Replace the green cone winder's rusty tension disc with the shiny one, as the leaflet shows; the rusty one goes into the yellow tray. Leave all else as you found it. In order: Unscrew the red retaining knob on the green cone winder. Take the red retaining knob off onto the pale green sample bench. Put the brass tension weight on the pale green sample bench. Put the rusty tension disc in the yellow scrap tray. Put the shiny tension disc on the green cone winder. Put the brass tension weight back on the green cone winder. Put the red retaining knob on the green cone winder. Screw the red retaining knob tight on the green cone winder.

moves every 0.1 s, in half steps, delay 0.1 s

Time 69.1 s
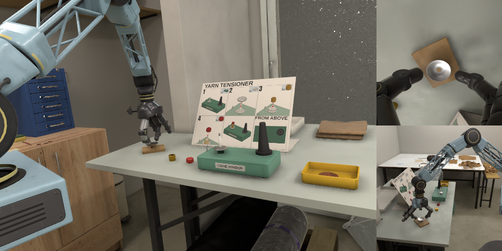C511 R458572537500600500531500595057t500459664i530623658m500539667r470624657e457436442

hold
hold
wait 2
Rt500504495m500497495
Rt500507493m500493493
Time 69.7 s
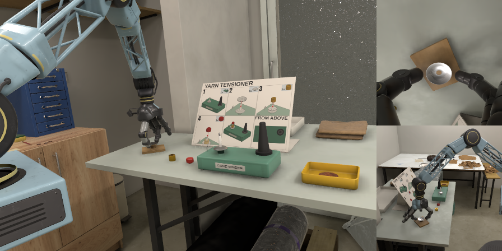C511 R458572537500600500531500595057t500459664i530623658m500539667r470624657e457436442

Rt500510494m500491494
Rt500502501i500501499m500500501
R500500500t500500501i500499500m500497498r500497503
Rt500496500i500501498m500497499r500501500
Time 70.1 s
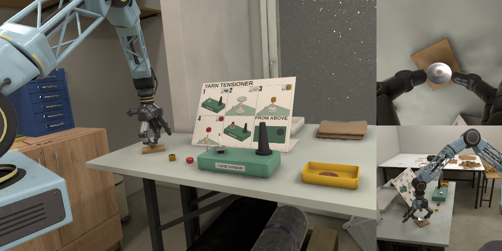C511 R458572537500600500531500595041t500467658i530623658m500532661r470624657e457436442

Rt500500498m500498498r500501500
Rt500502499m500497500
Rm500497500
Rt500503500
